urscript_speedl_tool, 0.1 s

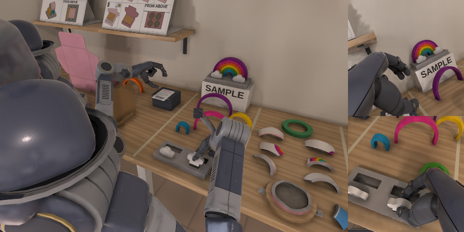R 78 510 528, -52 85 8, 48 22 85, 9, tips 15 31 124, 22 54 126, 8 55 125, -10 43 56, -22 42 51. L -65 364 850, 66 73 19, -53 63 -56, 48, tips 15 -15 124, 24 -78 125, 6 -79 125, -10 -40 66, -21 -39 59. Base. Camera 576, 0 55 84, 100 1 0

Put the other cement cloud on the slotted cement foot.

speedl(in_tool([-0.016, 0.009, 0.017, 0.06, 0.15, 0.20]), a=5) # right
rq_move(255) # right
set_thumb([0.000, 0.000, 0.000]) # right
set_index([0.000, 0.000, 0.000]) # right
set_middle([0.000, 0.000, 0.000]) # right
set_ring([0.000, 0.000, 0.000]) # right
set_little([0.000, 0.000, 0.000]) # right
speedl(in_tool([0.000, 0.000, 0.000, 0.00, 0.00, 0.00]), a=5) # left
rq_move(126) # left
set_thumb([0.000, 0.000, 0.000]) # left
set_index([0.000, 0.000, 0.000]) # left
set_middle([0.000, 0.000, 0.000]) # left
set_ring([0.000, 0.000, 0.000]) # left
set_little([0.000, 0.000, 0.000]) # left
set_base([0.000, 0.000, 0.00])
